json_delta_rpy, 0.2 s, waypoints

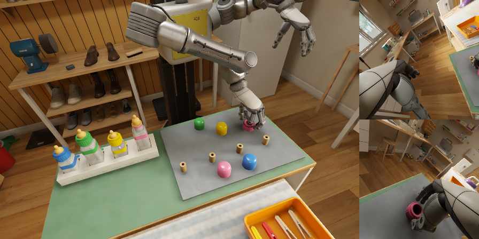R 624 6 886, -1 0 -100, 98 21 0, 50, tips 13 18 134, 26 84 136, 7 85 135, -11 44 71. L 530 243 1096, 0 0 -100, -96 -29 0, 104, tips 9 10 133, 25 -112 135, 7 -113 135, -11 -113 131. Base. Camera 1024 -445 1413, -70 26 -66, 42 90 -9

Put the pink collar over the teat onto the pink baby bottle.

{"right": {"position": {"x": 0.7, "y": 0.2, "z": -15.0}, "rotation": {"roll": 0.0, "pitch": -0.1, "yaw": -0.1}, "grip": 0.33, "thumb": {"thumb_x": 1.0, "thumb_y": 9.0, "thumb_z": 0.0}, "index": {"index_x": 0.0, "index_y": -6.0, "index_z": 0.0}, "middle": {"middle_x": 0.0, "middle_y": -10.0, "middle_z": 0.0}, "ring": {"ring_x": 0.0, "ring_y": 0.2, "ring_z": -0.4}}, "left": {"position": {"x": -0.1, "y": 0.1, "z": 0.0}}, "base": {"forward": 0.0, "left": 0.1, "turn_left": 0.0}}
